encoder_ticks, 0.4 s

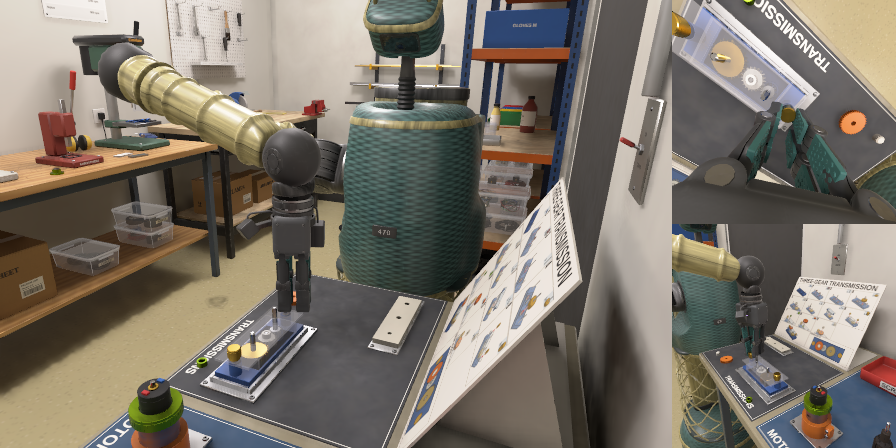R joints 125 33 66 118 114 75 144, 606 -39 71, 1 0 -100, -93 -36 -1, 17. Torso joints 485. Camera 1208 270 429, -88 -35 -32, -37 93 1
3465,2429,2799,3390,3340,2896,3691,17,485

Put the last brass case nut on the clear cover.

3488,2417,2768,3385,3352,2870,3907,7,484
